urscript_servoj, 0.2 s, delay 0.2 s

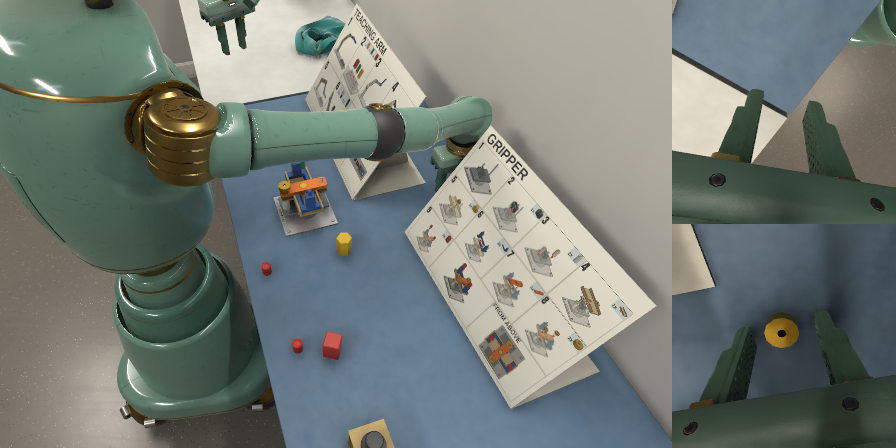R joints 86 20 -107 29 -100 81 -87, 641 -314 20, -1 0 -100, 95 -32 -1, 48. L joints 105 48 -84 130 140 -118 33, 373 174 259, 0 1 -100, -100 0 0, 33. Torso joints 288. Base. Camera -75 -776 847, 40 50 -77, 79 -62 0
servoj([1.4986, 0.3537, -1.8701, 0.5038, -1.7456, 1.4218, -1.5160]) # right
rq_move(144) # right
servoj([1.8400, 0.8303, -1.4603, 2.2673, 2.4398, -2.0679, 0.5738]) # left
rq_move(178) # left
set_torso([0.288])
set_base([0.000, 0.000, 0.0000])

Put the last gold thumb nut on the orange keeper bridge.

servoj([1.4945, 0.3427, -1.8688, 0.4828, -1.7434, 1.4239, -1.5267]) # right
rq_move(221) # right
set_base([0.000, 0.000, 0.0005])
